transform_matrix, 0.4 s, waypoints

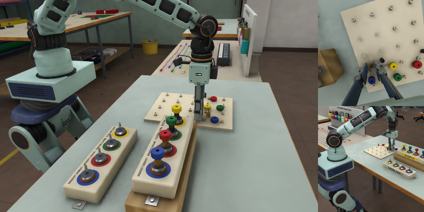R 594 -26 897, 0 0 -100, 2 100 0, 24. Base. Camera 661 -720 1277, -26 85 -46, 96 27 -3
matrix: -1.000 0.022 -0.002 0.594 0.022 1.000 0.002 -0.026 0.002 0.002 -1.000 0.897; gripper: 0.024
base: 0.000 0.000 0.000

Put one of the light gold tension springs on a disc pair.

matrix: -1.000 0.022 0.007 0.594 0.022 1.000 0.002 -0.026 -0.007 0.003 -1.000 0.897; gripper: 0.011
